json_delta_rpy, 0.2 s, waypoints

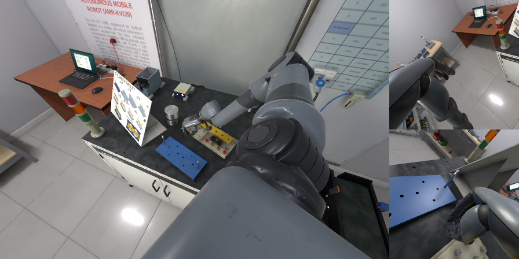R 474 -412 79, 2 3 -100, 82 58 3, 5, tips 17 34 123, 24 56 125, 6 55 124, -14 43 57. L 429 392 634, 0 0 -100, -100 0 0, 96, tips 17 13 122, 29 -106 123, 6 -107 125, -18 -107 121. Base. Head -47 51. Camera 102 -56 754, 43 -46 -78, -73 -68 0

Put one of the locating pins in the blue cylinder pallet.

{"right": {"position": {"x": 4.6, "y": 13.8, "z": 0.1}, "rotation": {"roll": 0.0, "pitch": 0.0, "yaw": -8.8}, "grip": 0.00, "thumb": {"thumb_x": 1.0, "thumb_y": 9.4, "thumb_z": -2.9}, "index": {"index_x": -0.5, "index_y": -6.4, "index_z": -2.5}, "middle": {"middle_x": 0.0, "middle_y": -3.3, "middle_z": -1.4}, "ring": {"ring_x": 0.1, "ring_y": -0.3, "ring_z": 0.0}}, "left": {"position": {"x": 0.0, "y": 0.1, "z": 0.0}}, "head": {"pan": 0.0, "tilt": -0.1}}
